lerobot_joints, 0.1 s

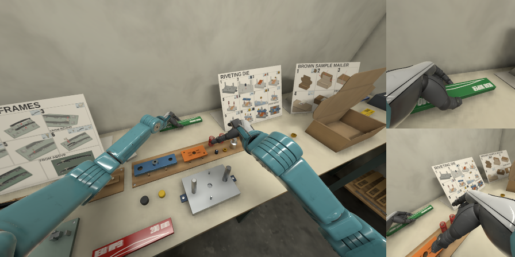R joints 49 22 -44 128 9 -89 104, 539 -41 165, 38 66 -65, 87 -50 0, 72, tips 15 -12 123, 16 105 124, 6 44 75. L joints 54 22 -35 66 31 -38 70, 739 178 18, 37 -64 -67, -87 -50 0, 22, tips 15 -20 124, 16 -70 125, 6 -44 72. Torso joints 232. Base. Head 9 42. Camera 183 13 492, 73 12 -67, 16 -99 0
{"right_j1.pos": 48.7, "right_j2.pos": 21.8, "right_j3.pos": -44.1, "right_j4.pos": 128.2, "right_j5.pos": 8.9, "right_j6.pos": -88.8, "right_j7.pos": 103.7, "right_grip.pos": 75, "right_thumb_x.pos": 15.2, "right_thumb_y.pos": -12.3, "right_thumb_z.pos": 123.0, "right_index_x.pos": 15.7, "right_index_y.pos": 105.5, "right_index_z.pos": 123.8, "right_middle_x.pos": 6.1, "right_middle_y.pos": 43.8, "right_middle_z.pos": 74.5, "left_j1.pos": 54.4, "left_j2.pos": 21.8, "left_j3.pos": -35.5, "left_j4.pos": 65.7, "left_j5.pos": 30.7, "left_j6.pos": -38.0, "left_j7.pos": 70.3, "left_grip.pos": 23, "left_thumb_x.pos": 15.5, "left_thumb_y.pos": -20.0, "left_thumb_z.pos": 124.3, "left_index_x.pos": 15.5, "left_index_y.pos": -70.4, "left_index_z.pos": 124.8, "left_middle_x.pos": 6.2, "left_middle_y.pos": -43.7, "left_middle_z.pos": 71.7, "t1.pos": 231.9, "forward.pos": 0.0, "left.pos": 0.0, "turn_left.pos": 0.0, "pan.pos": 9.1, "tilt.pos": 42.0}

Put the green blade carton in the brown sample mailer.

{"right_j1.pos": 48.8, "right_j2.pos": 21.8, "right_j3.pos": -44.1, "right_j4.pos": 128.2, "right_j5.pos": 8.9, "right_j6.pos": -88.9, "right_j7.pos": 103.7, "right_grip.pos": 75, "right_thumb_x.pos": 15.0, "right_thumb_y.pos": -12.0, "right_thumb_z.pos": 123.1, "right_index_x.pos": 15.8, "right_index_y.pos": 105.6, "right_index_z.pos": 124.2, "right_middle_x.pos": 6.1, "right_middle_y.pos": 43.9, "right_middle_z.pos": 74.4, "left_j1.pos": 52.5, "left_j2.pos": 26.5, "left_j3.pos": -34.6, "left_j4.pos": 77.2, "left_j5.pos": 30.2, "left_j6.pos": -44.6, "left_j7.pos": 74.5, "left_grip.pos": 7, "left_thumb_x.pos": 16.5, "left_thumb_y.pos": -30.0, "left_thumb_z.pos": 123.3, "left_index_x.pos": 16.5, "left_index_y.pos": -62.2, "left_index_z.pos": 123.9, "left_middle_x.pos": 6.2, "left_middle_y.pos": -43.7, "left_middle_z.pos": 69.3, "t1.pos": 231.6, "forward.pos": 0.0, "left.pos": -0.1, "turn_left.pos": 0.0, "pan.pos": 9.0, "tilt.pos": 42.0}
